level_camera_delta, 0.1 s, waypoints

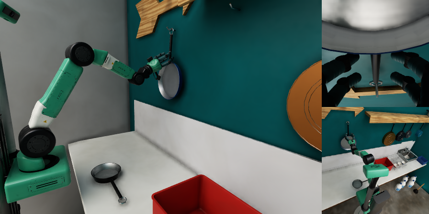R 40 -95 1096, 70 -52 49, -57 1 82, 45, tips 18 -30 146, 18 30 146, -18 31 146, -18 -30 146. Camera 572, 0 20 98, 100 -1 0

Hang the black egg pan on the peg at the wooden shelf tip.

R431527446501508519501t500499500i500500500m500500500r500500500
